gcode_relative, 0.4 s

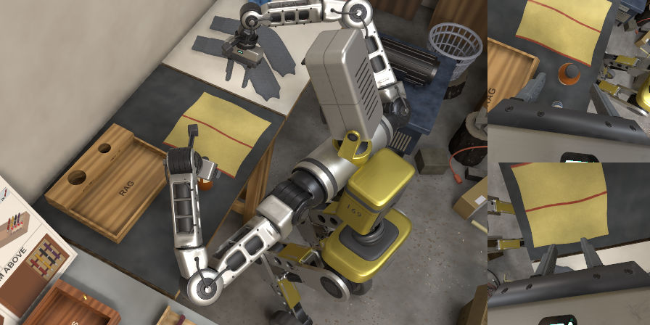R 460 -1 951, -8 28 -96, 95 30 1, 45. L 300 295 937, 22 -47 -85, -91 -42 0, 85. Base. Camera -266 809 2052, 37 -45 -82, -71 -70 6

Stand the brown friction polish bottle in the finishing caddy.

T2 G91 G1 X10.1 Y-23.8 Z-41.3 A0.1 B0.1 C-0.1 S61.1
